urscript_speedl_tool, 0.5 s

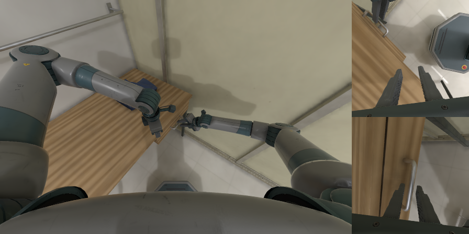R 34 772 487, -58 71 40, 58 71 -40, 28. L -101 556 298, -3 100 8, 33 8 -94, 39. Base. Head 0 54. Camera 1482, 0 82 58, 100 0 0

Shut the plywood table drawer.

speedl(in_tool([0.002, -0.003, -0.114, -0.15, 0.01, 0.00]), a=5) # right
rq_move(121) # right
speedl(in_tool([0.013, 0.016, -0.028, 0.00, 0.00, 0.05]), a=5) # left
rq_move(104) # left
set_base([0.000, 0.000, 0.000])
set_head([0.00, 0.00])
